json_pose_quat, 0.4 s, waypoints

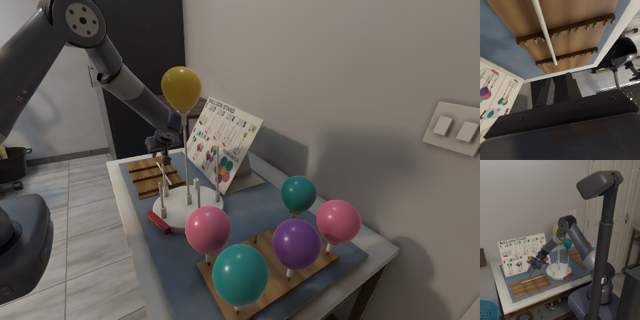R 508 312 943, -6 70 -71, -99 -10 -1, 26. Base. Camera 321 -548 1340, 50 74 -45, 84 -54 5
{"arm": {"position": [0.508, 0.312, 0.943], "rotation": [0.257, -0.688, 0.620, 0.278], "gripper": 0.026}, "base": [0.000, 0.000, 0.000]}

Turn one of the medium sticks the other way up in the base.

{"arm": {"position": [0.511, 0.312, 0.926], "rotation": [0.269, -0.654, 0.653, 0.272]}}
